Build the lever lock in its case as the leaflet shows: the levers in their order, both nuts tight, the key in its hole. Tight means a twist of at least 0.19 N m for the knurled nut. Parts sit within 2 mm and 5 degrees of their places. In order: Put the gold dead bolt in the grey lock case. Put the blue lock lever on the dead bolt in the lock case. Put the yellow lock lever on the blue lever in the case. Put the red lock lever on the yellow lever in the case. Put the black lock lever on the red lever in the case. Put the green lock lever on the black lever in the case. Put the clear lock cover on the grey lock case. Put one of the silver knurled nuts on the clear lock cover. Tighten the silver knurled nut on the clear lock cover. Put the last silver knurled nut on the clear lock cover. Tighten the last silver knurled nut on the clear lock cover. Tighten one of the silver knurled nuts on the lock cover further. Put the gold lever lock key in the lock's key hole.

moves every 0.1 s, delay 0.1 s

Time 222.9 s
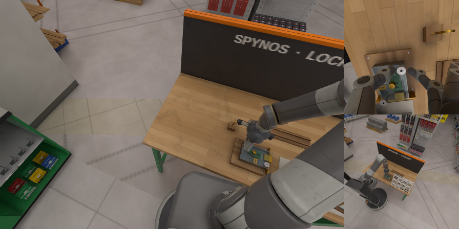C558 R600702333500600501539499592028t500473676i530621660m500524678r470621660e601546285 E517558

R500501500500485500500t500505500m500495500e507504496
Rt500502499m500497499r500503497
Rt500505498i500501499m500493497r500501499
R500500500499502500500t500509497i500497502m500488495r500497502
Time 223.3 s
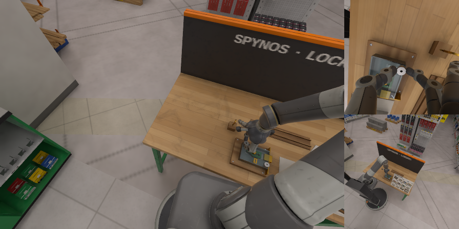C558 R600702333500600501516499599021t500476676i530621661m500520678r470621661e603547284 E517558

R500500500499517500500t500510497i500494505m500487495r500494505
R500499500500538500500i500493505r500493505
R500499500500549500500i500495503m500487496r500495503
R500499500500552500500i500496503r500496503
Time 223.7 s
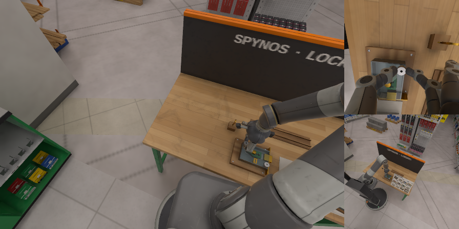C558 R600702333500600500552500586019t500477676i530612668m500520677r470612667e598545288 E517558

R500499500500553500500i500493504r500493504
R501499500500552500500e487496509
R501499500500552500500i500497502r500496502
R500500500500552500500i500495502r500495503
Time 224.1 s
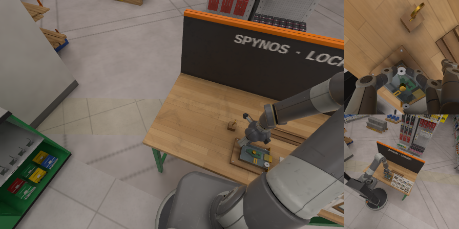C558 R601702333500600500598500522019t500477676i530604672m500519678r470604672e592544292 E517558

R500500499500552500500m500487495r500494503
R500499499500552500500e486497508
R500499499500552500500i500495502
R500500499500551500500i500495502r500497501
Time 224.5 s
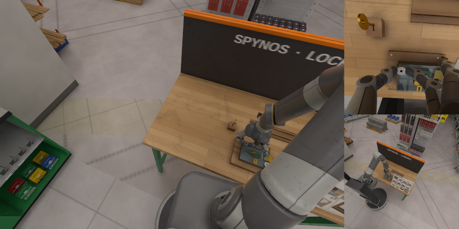C558 R600702332499600500583501444019t500477676i530600674m500519678r470599675e586542296 E517558

R500499499500551499500
R500499499500552499500m500488496r500497501e485499508
R500500499500552500500t500504499i500501500m500495499r500501500
R500499499500551501500t500499500i500502499m500501500r500502499
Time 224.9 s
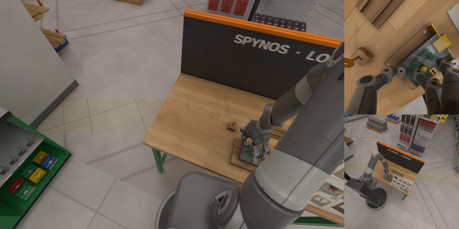C558 R601702332500600501518501402019t500477676i530595676m500519678r470595676e579542300 E517558

R499499500500536500500t500498500m500502500
Rt500497500m500503500
R500500499499502500500t500496500m500503500
Rt500496500i500510495m500505500r500510495
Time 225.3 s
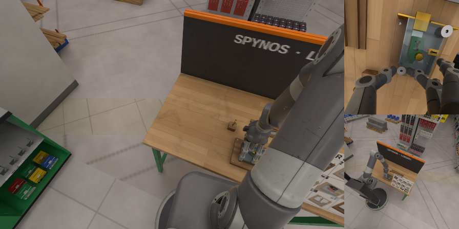C558 R600702332500600501476501403025t500474676i530597675m500522678r470597675e576542302 E517558

Ri500518489r500518489
R500500500500498500500i500520488r500519488
R500500500500483500500i500516489r500516489
R501499500500463500500i500510492r500510492
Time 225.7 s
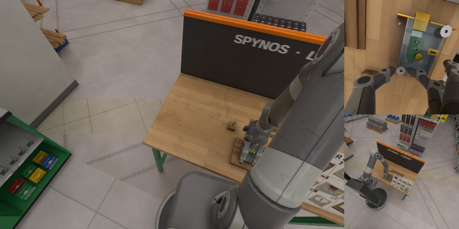C558 R600702332500600500480500402032t500471676i530617664m500527678r470616664e577542302 E517558

R501499501501451500500i500505495r500506495
R500499501501448500500i500504497
R500500500500448500500r500502498e517500489
R500500500500448500500r500501499
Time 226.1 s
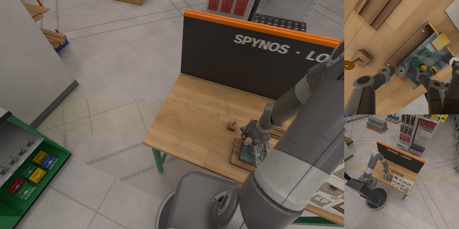C558 R600702333500600500551500414033t500471676i530624657m500527678r470624658e583542298 E517558

R500500500500448500500
R500500500500449500500
R500500501500449500500
R500500501500448500500e518503488
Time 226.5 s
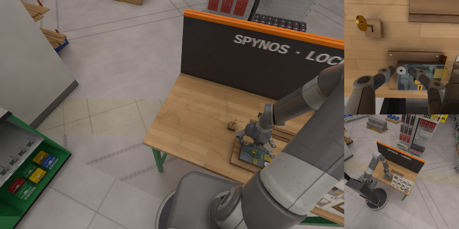C558 R600702333500600500597500477033t500471676i530625657m500527678r470624657e589543294 E517558

R500500500500448500500
R500500500500449500500
R499500500500449500500
R499500500500448500500t500503500m500498500
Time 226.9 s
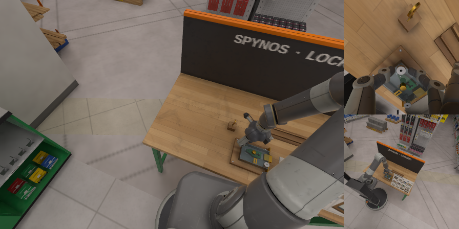C558 R600702333500600500584499555033t500471676i530625657m500527678r470625657e596544289 E517558

R500500500500448500500t500506500m500495500e518506488
R500501500500449500500
R500501500500465500500t500506500m500495500
R500501500500486500500t500501500m500495500
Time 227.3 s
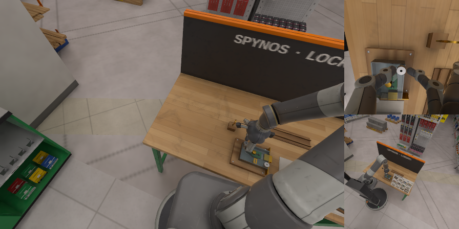C558 R600702333500600501522499597024t500475676i530625657m500523678r470625657e602547285 E517558

Rt500503499i500499501m500496499r500499501
Rt500507497i500496503m500492497r500494505
R500500500499502500500t500510496i500492506m500488495r500493506
R500500500499517500500t500510496i500493506m500488495r500492506
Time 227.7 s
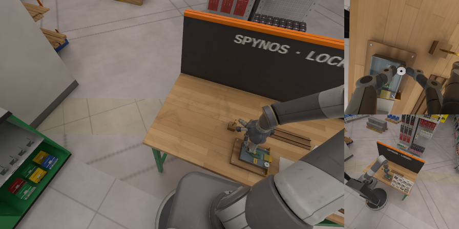C558 R600702333500600501517499599020t500477676i530622660m500520678r470621660e602547285 E517558

R500500500500538500500t500511497i500492506m500487495r500492506
R500499500500549500500i500492506r500492506
R500499500500552500500t500510497i500492506r500492505e487495507
R501499500500552500500i500492505m500486495r500492505
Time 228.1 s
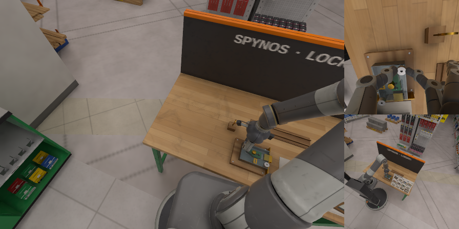C558 R600702333500600500568500573019t500478676i530612667m500520677r470612667e597545289 E517558

R501499500501552500500i500492505r500492505
R501499500500552500500r500492505
R501499500500552500500i500494503r500492505
R501500499500552500500
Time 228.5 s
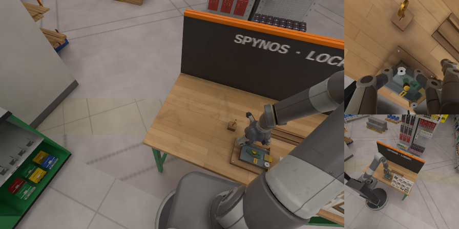C558 R601702333500600500600500502019t500478676i530604672m500520677r470602673e590543293 E517558

R500499499500552500500i500496502
R500499499500552500500i500495502r500499500e487497508
R500500499500552500500
R500499499500552500500
